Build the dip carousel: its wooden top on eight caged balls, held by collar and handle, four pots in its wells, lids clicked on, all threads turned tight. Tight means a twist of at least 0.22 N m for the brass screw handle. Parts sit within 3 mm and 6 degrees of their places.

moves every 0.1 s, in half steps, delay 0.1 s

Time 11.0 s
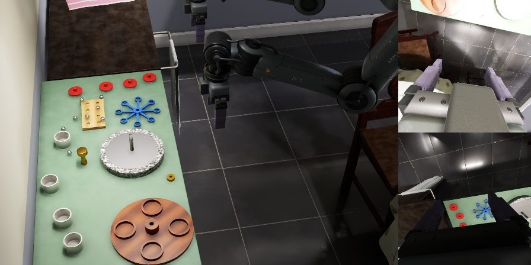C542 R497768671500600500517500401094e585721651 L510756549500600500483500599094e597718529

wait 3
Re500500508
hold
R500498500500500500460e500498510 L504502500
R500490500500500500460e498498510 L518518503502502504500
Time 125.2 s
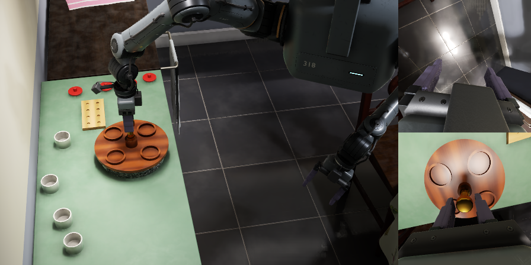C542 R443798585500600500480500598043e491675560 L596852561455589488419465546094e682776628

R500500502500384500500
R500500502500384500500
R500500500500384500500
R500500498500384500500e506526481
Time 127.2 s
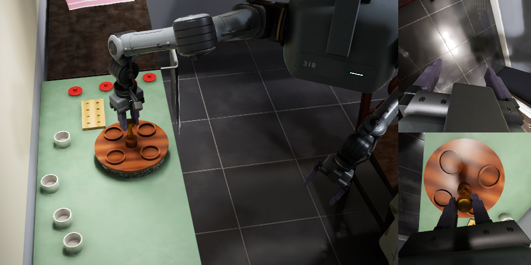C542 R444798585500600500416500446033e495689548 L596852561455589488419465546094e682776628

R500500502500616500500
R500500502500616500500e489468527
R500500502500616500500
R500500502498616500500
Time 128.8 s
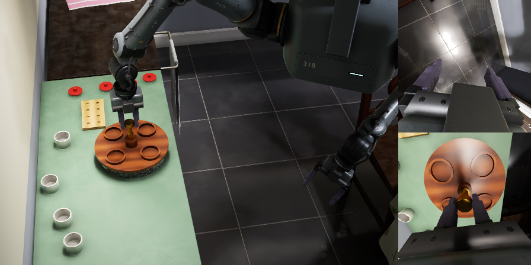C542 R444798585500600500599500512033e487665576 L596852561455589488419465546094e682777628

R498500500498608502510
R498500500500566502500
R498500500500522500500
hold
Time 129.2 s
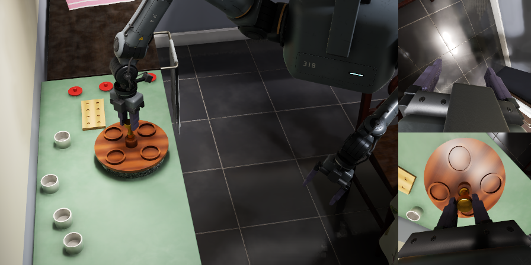C542 R444798585500600500582500443034e485663583 L596852561455589488419465546094e682777628

R500500500
hold
hold
hold
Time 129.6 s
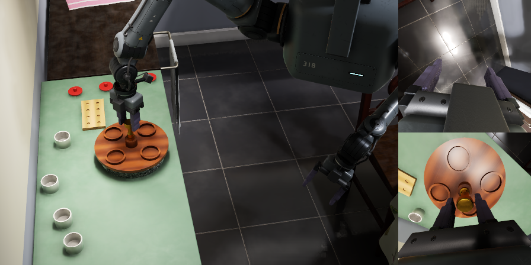C542 R444798585500600500581500442043e485663583 L596852561455589488419465546094e682777628

R500500500500452500500e503502488
R500500500500404500500
R500500500500390500500
R500500500500388500500
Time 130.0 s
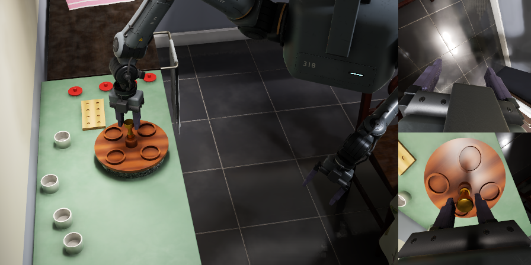C542 R444798585500600500600500495043e486665577 L596852561455589488419465546094e682777628

R500500500500388500500
R500500500500388502500e510516465
R500500498500388502500
R500500500500388500500
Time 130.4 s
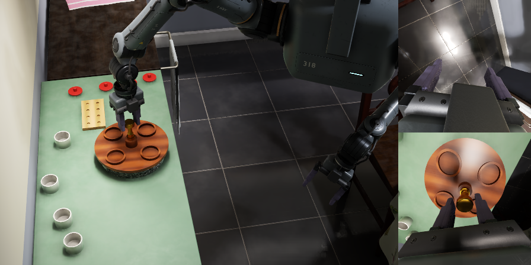C542 R444798585499600500568501573043e489669569 L596852561455589488419465546094e682776628

R500500500500388500500
R500500500500388500500e509522471
R500502500500388500500
R500500502500388500500
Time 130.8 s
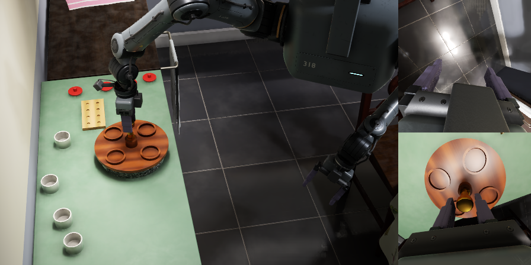C542 R444798585500600500499500600043e491673563 L596852561455589488419465546094e682776628

R500500500500388500500e509526471
R500500500500388500500
R500500500500388502500
R500500500500388500500e507526477
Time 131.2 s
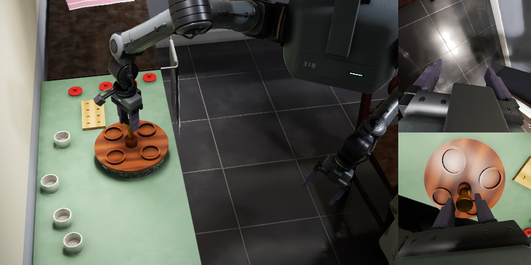C542 R444798585500600500423500564043e493679556 L596852561455589488419465546094e682777628

R500500500500388500500
R500502500500388500500
R500502500500388500500e506528481
R500500500500388500500
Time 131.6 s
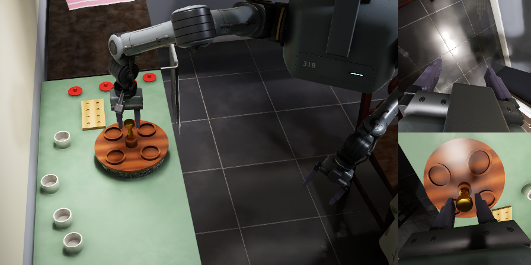C542 R444798585500600500401500483043e494686551 L596852561455589488419465546094e682776628

R500500500500388500500
R500500500500388500500e506528485
R500500500500388500500
R500500500500396500460
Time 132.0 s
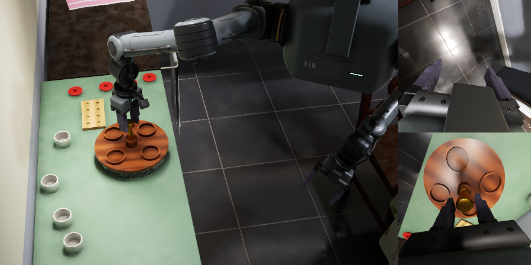C542 R444798585500600500459500409043e496694546 L596852561455589488419465546094e682777628

R500500500500436500460
R500500500500480500460
hold
R500500500500500500500
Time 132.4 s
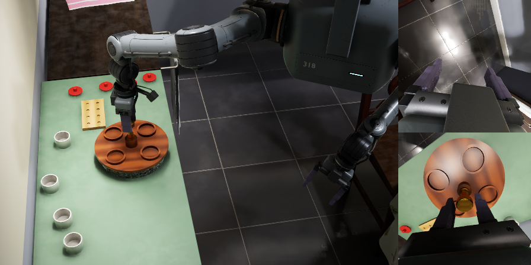C542 R444798585500600500486500401043e497697545 L596852561455589488419465546094e682777628

hold
R500500500500500500460
hold
R500500500500508500500e498492504
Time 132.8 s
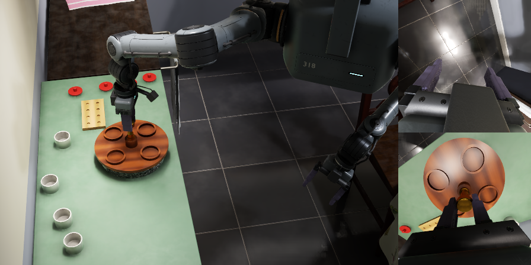C542 R444798585500600500486500401033e497697545 L596852561455589488419465546094e682777628

R500500500500546500500e497482508
R500500500500586500500
R500500500500604500500
R500500500500606500500e494472515
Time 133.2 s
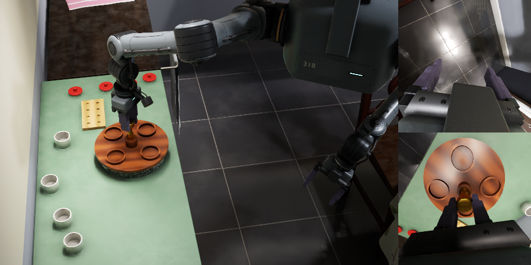C542 R444798585500600500445500417033e496693546 L596852561455589488419465546094e682777628

R500500500500606500500
R500500500500606500500e492468521
R500500500498606500500
R500500500498608500500
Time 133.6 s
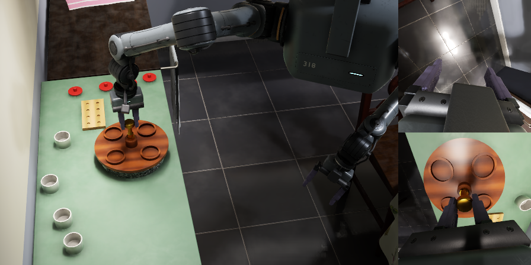C542 R444798585500600500400500494033e494685551 L596852561455589488419465546094e682776628

R500500500500608500500
R500500500500606500500e491470525
R500500500500606500500
R500500500498606500500
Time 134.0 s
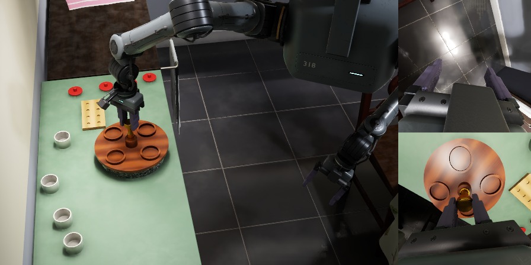C542 R444798585500600500421500562033e493681555 L596851561455589488419465546094e682776628

R500500500498606500500
R500500500498606500500e491472531
R500500500498606500500
R498500500498606500500
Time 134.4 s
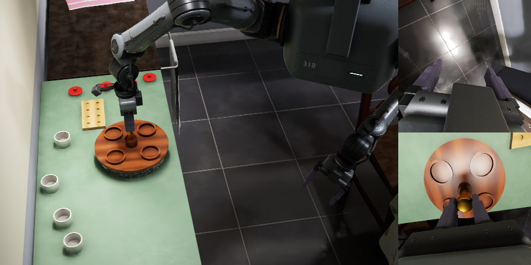C542 R444798585500600500501500600033e491674562 L596852561455589488419465546094e682777628

R498500500498608500500e488476537
R498500500498608500500
R498500502498606500500
R500500502498598502500e488480537
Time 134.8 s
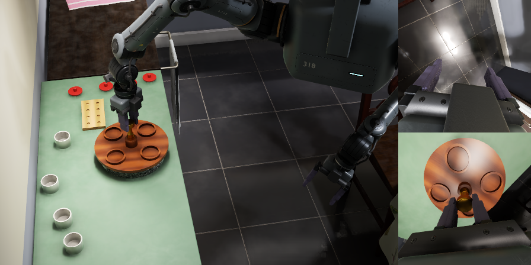C542 R444798585500600500574500567033e489669569 L596851561455589488419465546094e682777628

R500500502500562502500
hold
hold
hold
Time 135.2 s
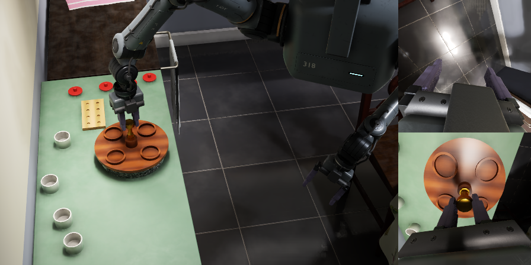C542 R444798585500600500590500544033e488667572 L596852561455589488419465546094e682777628

R498500502500540502500
R498500502500580502500
R500500502500590502500
R500500502498586502500
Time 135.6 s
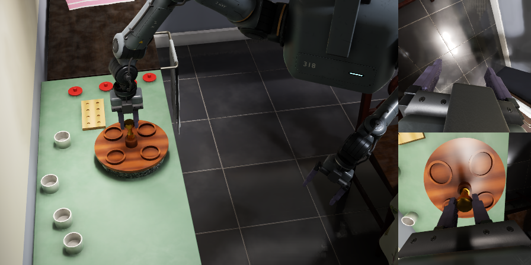C542 R444799585500600500600500498033e487665576 L596852561455589488419465546094e682777628

R500500502498580502500e490486535
R500500502500576502500
R500500502500572500500
R498500500500564500500
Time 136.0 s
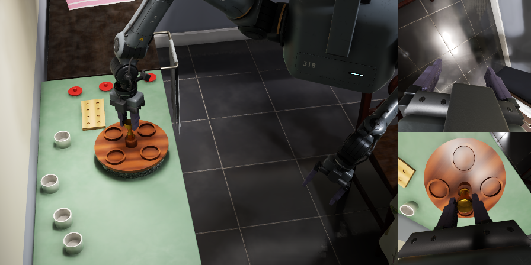C542 R444798585500600499584499445034e485663583 L596852561455589488419465546094e682777628

R498500498502542502500
R498500500
hold
R498500500
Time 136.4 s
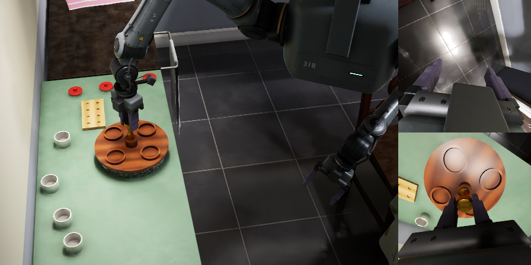C542 R444799585500600500573500432033e484663584 L596852561455589488419465546094e682777628

R498500500500502500517
hold
hold
hold
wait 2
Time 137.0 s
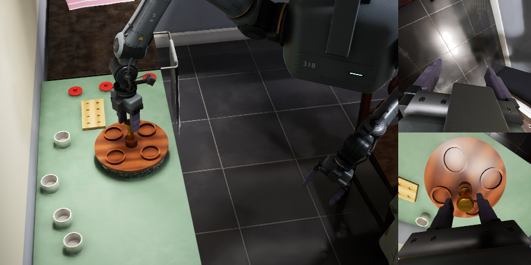C542 R443799585500600500573501431050e484663584 L595852561455589488419465546094e682777628

R500496500500502500518
R500480500
R498462496500496500500
R491454473502474498500
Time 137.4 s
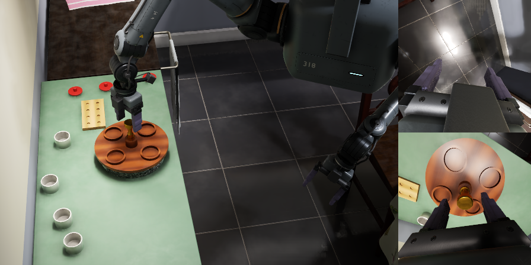C542 R444795585499600500572501431068e485661584 L596852561455589488419465546094e682777628

R482460446505452494500
R474484425509434495500
R469510416511424495500
R469524416510420497500e509560410
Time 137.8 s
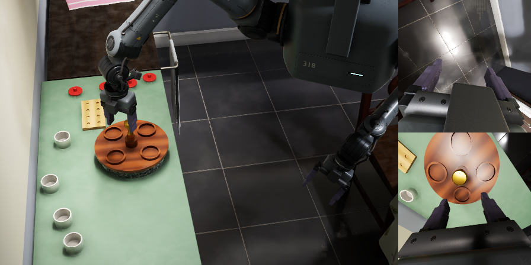C542 R439789572501600505594500465068e491661577 L595852561455589488419465546094e682777628

R468528420510416499500e528576390
R472530425512416501500e538586391
R474528427512416503500e535578417
R471526429510416505500e528566441
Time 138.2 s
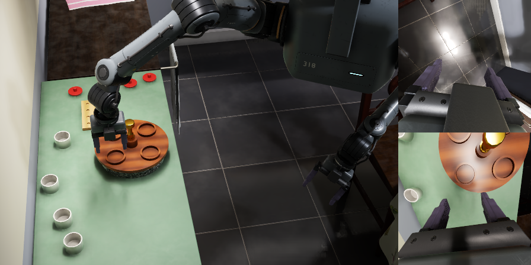C542 R432796554496599514596500529068e496677555 L596852561455589488419465546094e682776628

R467526430509418507500
R469526428509418509500
R470524426507416509500
R470524426505416511500
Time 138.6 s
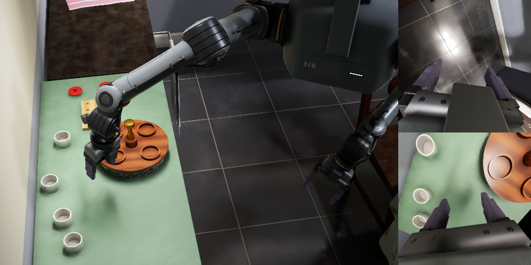C542 R425802536480597513552499586068e504694541 L596852561455589488419465546094e682777628

R468524424503416512500
R468526420501416512500
R469526416499418512500
R469528412497418512500
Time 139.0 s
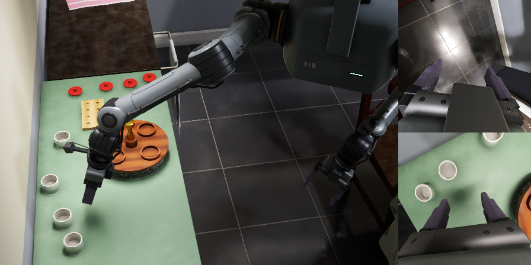C542 R419807521469595500497499600068e506704538 L596852561455589488419465546094e682777628

R467528408495418512500
R467528410493426511500
R469526414493436509500
R475520433493456505500
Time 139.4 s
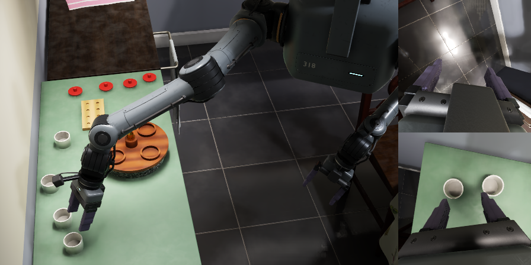C542 R413814500468592477441499581068e500717539 L596852561455589488419465546094e682777628

R481512454496474504500
R488506477496488502500
R495500493
hold
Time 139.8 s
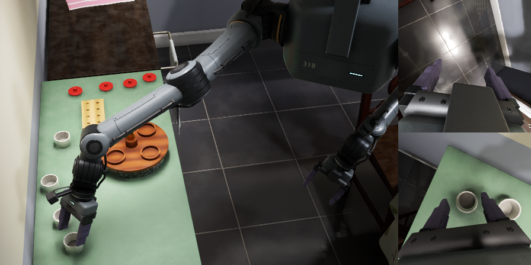C542 R410817492471591470427500569068e491725545 L596852561455589488419465546094e682777628

hold
hold
hold
R500510502
R500522502
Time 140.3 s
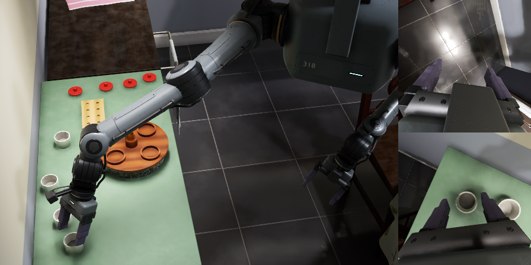C542 R410817492471591469428500569068e491725545 L596852561455589488419465546094e682777628

R500534502
R500538502
R500534502
R498524500
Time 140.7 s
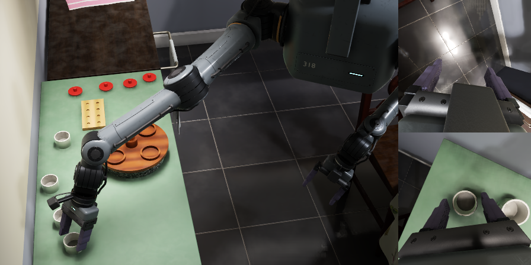C542 R410825492471591469428500569068e489731548 L596852561455589488419465546094e682777628

R498512500
hold
hold
R500500500500500500477
hold
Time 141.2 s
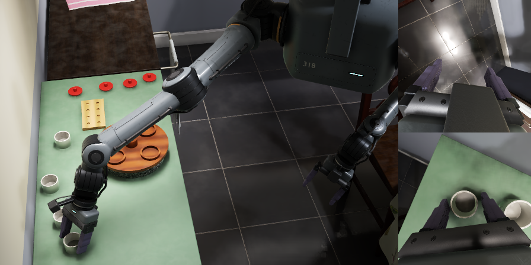C542 R409827492471591469428500569068e489733549 L596852561455589488419465546094e682777628

hold
hold
hold
hold
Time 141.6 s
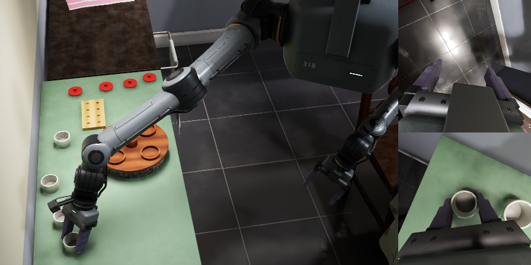C542 R409827492471591469428500569051e488733549 L596852561455589488419465546094e682777628

R500498500
R500482500500500500493
R502462504500500500504
R503446524
R507444551
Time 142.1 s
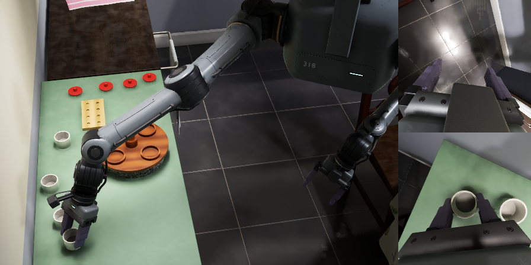C542 R410821493471591469428501569051e490729547 L596852561455589488419465546094e682777628

R508454575e531442473
R508470591502500500500e526454485
R510482598e517466490
R512488598
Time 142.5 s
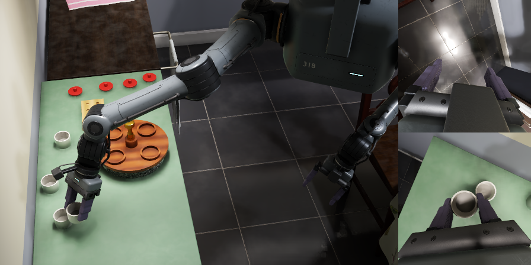C542 R411812511470590469428500569051e498717541 L596852561455589488419465546094e682777628

R510490600
R512492598
R512490598
R510490598
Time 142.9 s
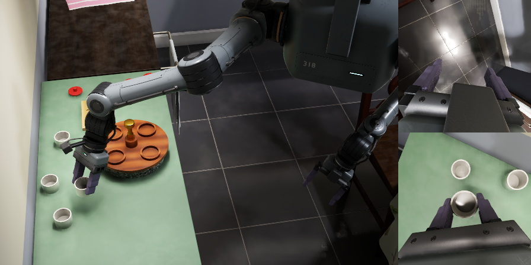C542 R414809535471591469428500569051e499712540 L596852561455589488419465546094e682776628

R510490600
R510490600
R510490598
R510490598e463490528
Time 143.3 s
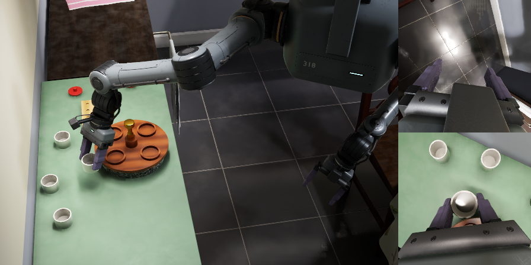C542 R416807555471591470428500569051e495712543 L596852561455589488419465546094e682776628

R510490598
R512490598
R516490598e451474549
R520490595e450450559
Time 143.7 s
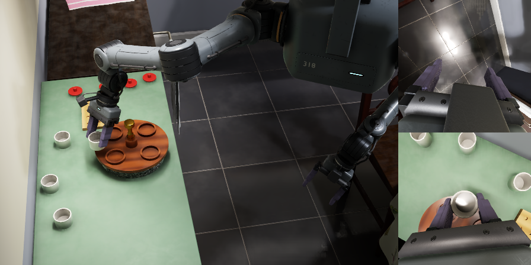C542 R418805577470591470428500569051e486710550 L596852561455589488419465546094e682777628

R533494586e458454556
R543504571e466458553
R534522544e474480539
R516534518e484508518
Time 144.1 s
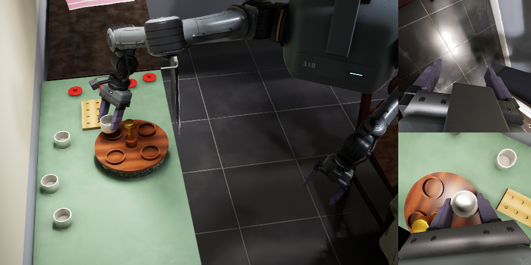C542 R426805594471591469428500569051e476700562 L596852561455589488419465546094e682777628

R504524504
hold
hold
hold
R502504500
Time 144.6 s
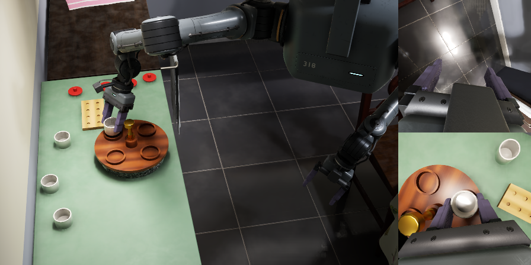C542 R427809595471591470428500569051e474702565 L596852561455589488419465546094e682777628

R502510500
R500514500
R500514500
R500512500
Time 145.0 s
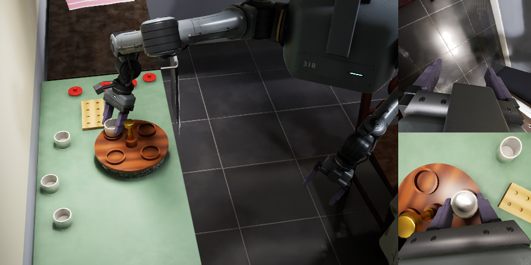C542 R427812596471591470428500569051e473703565 L596852561455589488419465546094e682777628

R500512500500500500510
hold
R500502500
hold
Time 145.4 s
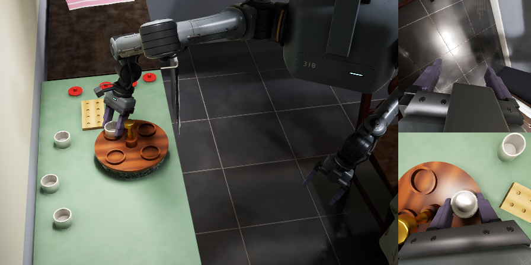C542 R427814595471591470428500569051e473704565 L596852561455589488419465546094e682777628

R500500500
hold
R500496500500500500507
R500480500
